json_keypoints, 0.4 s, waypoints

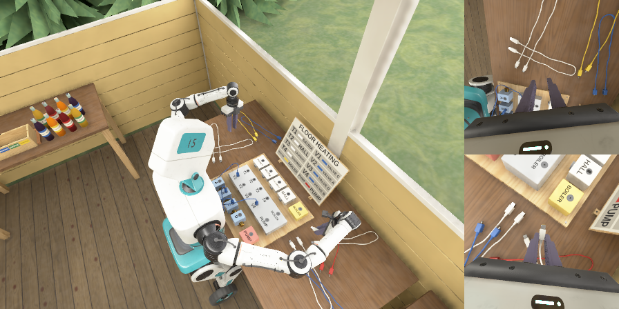R 538 -314 60, -18 32 -93, 88 47 -1, 15. L 441 399 205, -15 -9 -98, 95 28 -17, 30. Base. Camera 28 -599 1383, 22 56 -80, 88 -46 -8
{"right": {"points": [559.8, -352.2, 171.3, 522.6, -322.5, 59.8, 553.3, -306.0, 59.4]}, "left": {"points": [460.0, 410.0, 322.9, 465.0, 405.8, 200.6, 417.9, 392.1, 209.2]}, "base": [0.0, 0.0, 0.000]}

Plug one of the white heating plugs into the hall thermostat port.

{"right": {"points": [555.8, -355.6, 241.9, 527.7, -300.6, 138.5, 547.4, -300.3, 135.3]}, "left": {"points": [428.7, 414.2, 252.9, 397.0, 450.1, 140.1, 362.4, 415.6, 149.8]}}
